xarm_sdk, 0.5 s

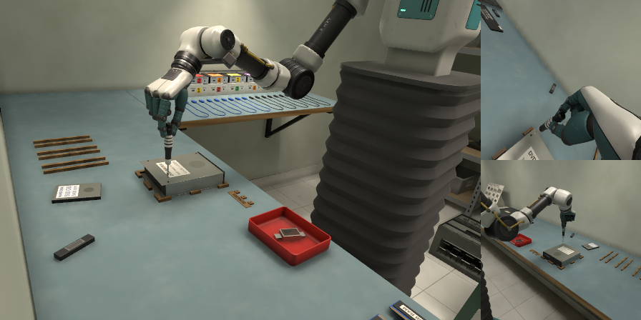R 573 -270 967, 13 6 -99, 94 31 14, 2, tips 22 37 124, 18 63 126, 6 45 63, -10 43 56, -21 38 54. Base. Camera 968 363 1226, -65 -65 -40, -73 67 9
arm.set_servo_cartesian([573.1, -270.2, 967.3, 172.0, -0.9, 108.6])
arm.set_gripper_position(19)
arm.move_thumb(22.0, 36.9, 124.0)
arm.move_index(18.1, 62.8, 125.9)
arm.move_middle(6.5, 45.1, 62.5)
arm.move_ring(-9.8, 43.0, 55.7)
arm.move_little(-20.8, 38.4, 54.4)
base.move(0.0, 0.0, 0.0)

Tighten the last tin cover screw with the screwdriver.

arm.set_servo_cartesian([580.3, -270.0, 969.1, 171.8, -1.4, 154.0])
arm.set_gripper_position(0)
arm.move_thumb(22.2, 58.3, 115.2)
arm.move_index(20.1, 39.5, 116.6)
arm.move_middle(6.5, 44.4, 63.3)
arm.move_ring(-10.0, 43.0, 55.5)
arm.move_little(-19.9, 38.7, 54.3)
